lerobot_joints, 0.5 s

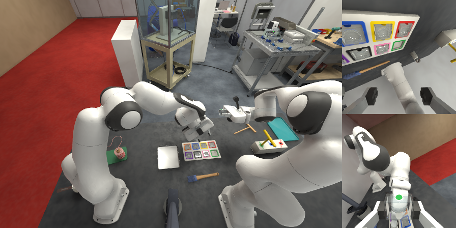R joints -61 8 42 141 71 96 -121, 480 -287 1110, 0 100 0, 90 0 -44, 39. L joints 32 32 20 111 60 48 17, 383 -190 965, -49 -60 -63, 39 -80 46, 70. Camera -82 4 1730, 65 4 -76, 6 -100 0
{"right_j1.pos": -61.4, "right_j2.pos": 8.2, "right_j3.pos": 42.2, "right_j4.pos": 140.7, "right_j5.pos": 70.8, "right_j6.pos": 96.1, "right_j7.pos": -120.8, "right_grip.pos": 49, "left_j1.pos": 31.9, "left_j2.pos": 32.2, "left_j3.pos": 19.9, "left_j4.pos": 110.8, "left_j5.pos": 60.1, "left_j6.pos": 47.8, "left_j7.pos": 16.8, "left_grip.pos": 88}

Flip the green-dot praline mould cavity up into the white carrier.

{"right_j1.pos": -58.0, "right_j2.pos": 6.0, "right_j3.pos": 44.9, "right_j4.pos": 143.1, "right_j5.pos": 76.6, "right_j6.pos": 93.6, "right_j7.pos": -121.1, "right_grip.pos": 0, "left_j1.pos": 20.7, "left_j2.pos": 21.9, "left_j3.pos": 24.6, "left_j4.pos": 118.2, "left_j5.pos": 82.4, "left_j6.pos": 48.8, "left_j7.pos": -3.4, "left_grip.pos": 88}
